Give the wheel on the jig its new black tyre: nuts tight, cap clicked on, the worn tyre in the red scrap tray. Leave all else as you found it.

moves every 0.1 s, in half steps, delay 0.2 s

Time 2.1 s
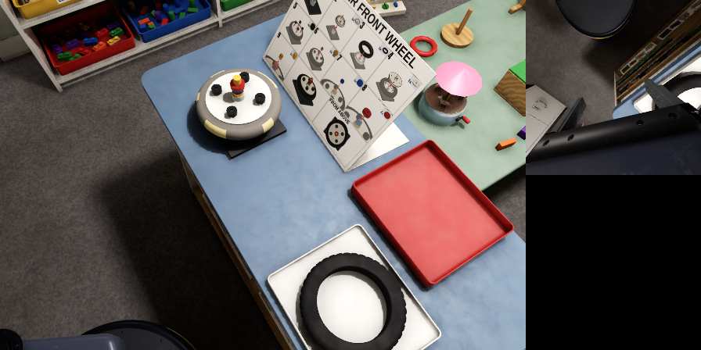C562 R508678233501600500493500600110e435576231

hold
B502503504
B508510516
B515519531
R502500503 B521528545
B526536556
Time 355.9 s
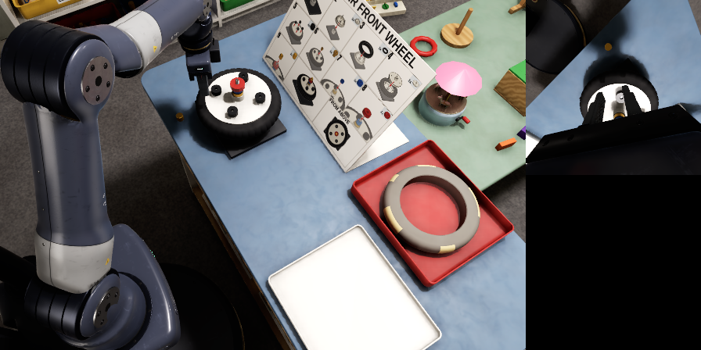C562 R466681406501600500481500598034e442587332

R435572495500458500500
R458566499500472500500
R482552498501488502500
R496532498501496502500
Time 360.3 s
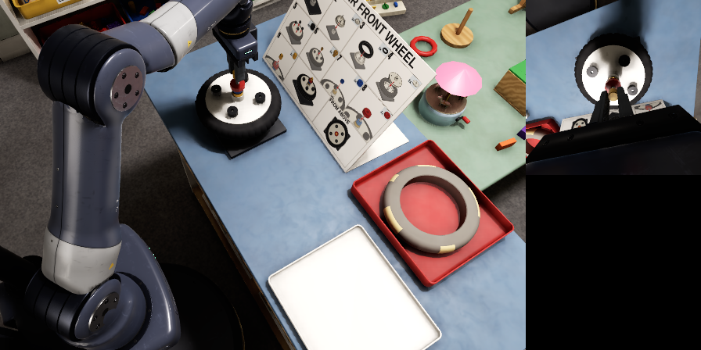C562 R488670407500600500449500586017e451590333

hold
hold
R501502497
R499506496
R499508496
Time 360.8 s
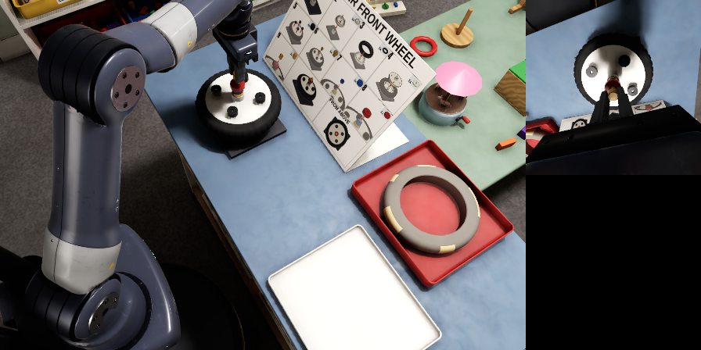C562 R488671407500600500449500586017e451590334

R501508497
R501508497
R501508497
R499506498
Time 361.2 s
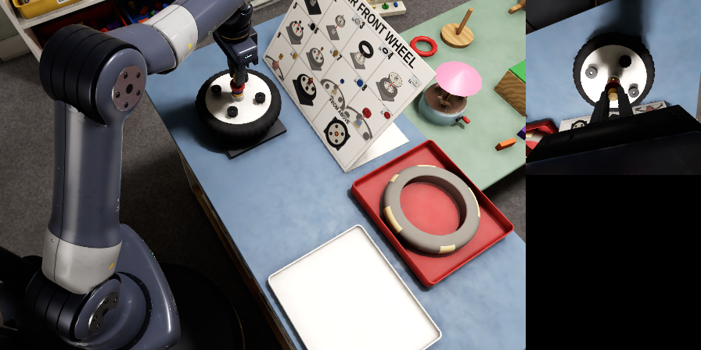C562 R488673407500600500449500586017e451590334

R499508498
R499508498
R501512497
hold
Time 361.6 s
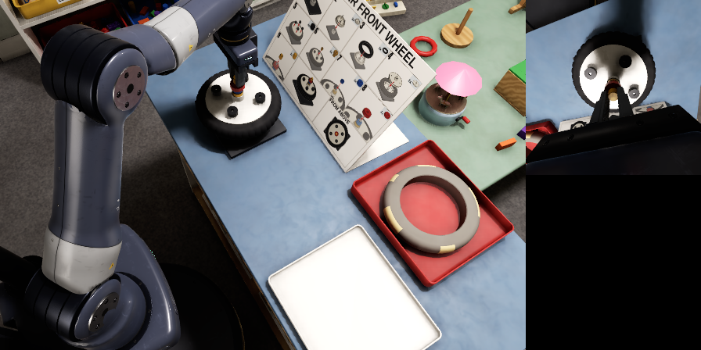C562 R488674407500600500449500586017e451591334

hold
R501504497
R499498498
R499496498
hold
R501496497503500501500
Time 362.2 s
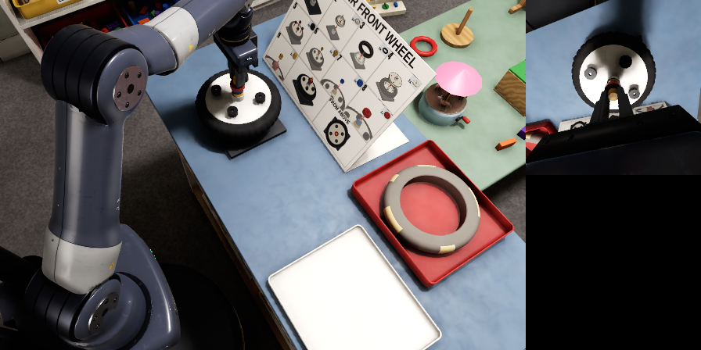C562 R488674407500600500449500586017e451591334

hold
hold
R501496497500500500517
R499494498
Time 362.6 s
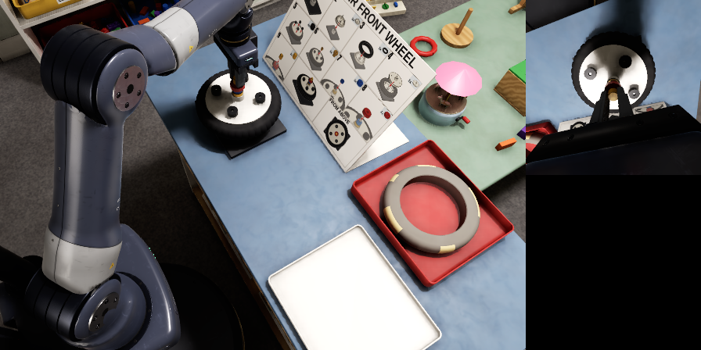C562 R488674407500600500449499586017e451591334

R499482498
R498468497500500500540
R492442491500500500540
R480420484500500500540
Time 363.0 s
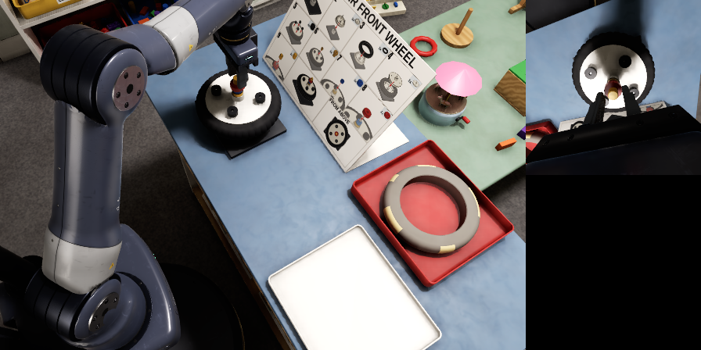C562 R488673407500600500449500586034e451590334

R457410471500500500540
R436416461500500500540
R430432455500500500540
R435450459
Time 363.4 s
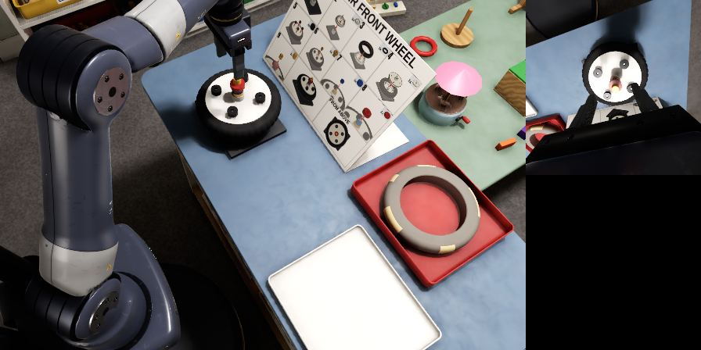C562 R483658404500600500449500586070e447585328

R454478470
R473502482
R489508491
hold
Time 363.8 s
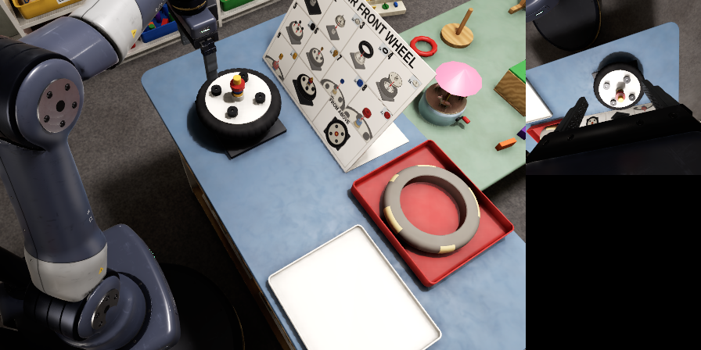C562 R470647396500600501449500586106e439579317

hold
hold
hold
hold
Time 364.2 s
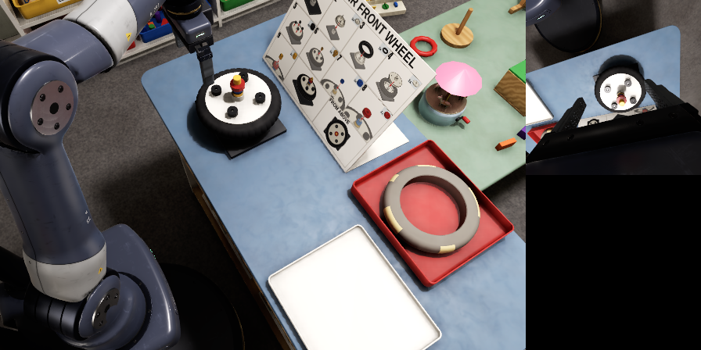C562 R468648395500600500449500586110e438578316

hold
hold
hold
hold
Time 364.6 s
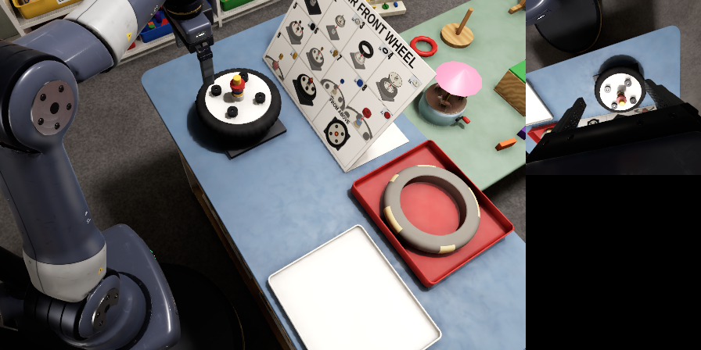C562 R468648395500600500449500586110e438578316

hold
hold
hold
hold
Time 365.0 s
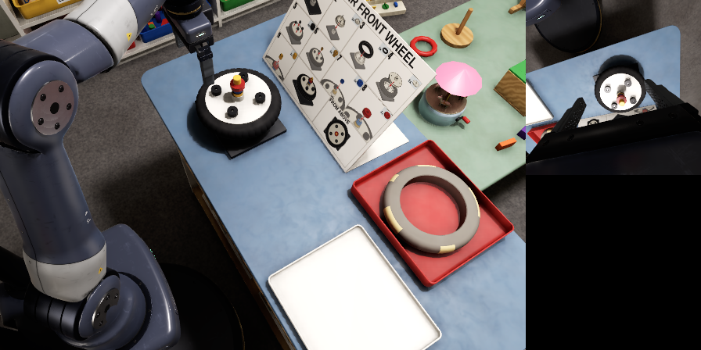C562 R468648395500600500449500586110e438578316

done
